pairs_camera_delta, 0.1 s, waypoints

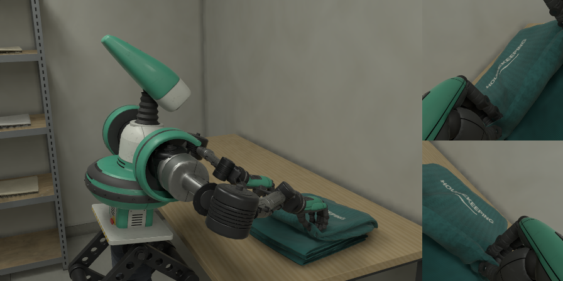R 312 261 1327, 30 85 44, 71 -50 50, 1, tips 21 35 124, 21 53 127, 4 49 126, -12 47 122, -27 49 110. L 200 223 1488, 31 85 43, -91 39 -14, 2, tips 11 -33 124, 21 -50 125, 2 -51 127, -12 -48 122, -27 -49 110. Base. Camera 707, -2 -97 -26

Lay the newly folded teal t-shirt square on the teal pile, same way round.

R: position x=-12 y=+14 z=-5 rotation rx=+0.3 ry=+0.2 rz=-0.7 grip=-1 thumb thumb_x=+0 thumb_y=+36 thumb_z=-18 index index_x=-3 index_y=-27 index_z=-14 middle middle_x=+1 middle_y=-13 middle_z=-8 ring ring_x=+0 ring_y=+0 ring_z=+0 little little_x=-1 little_y=+1 little_z=+0 | L: position x=-12 y=+13 z=-6 rotation rx=+0.4 ry=+0.3 rz=-0.7 grip=-2 thumb thumb_x=+10 thumb_y=-40 thumb_z=-20 index index_x=-3 index_y=+24 index_z=-13 middle middle_x=+4 middle_y=+14 middle_z=-9 ring ring_x=+0 ring_y=+1 ring_z=+0 | base forward=+0 left=+0 turn_left=+0.0
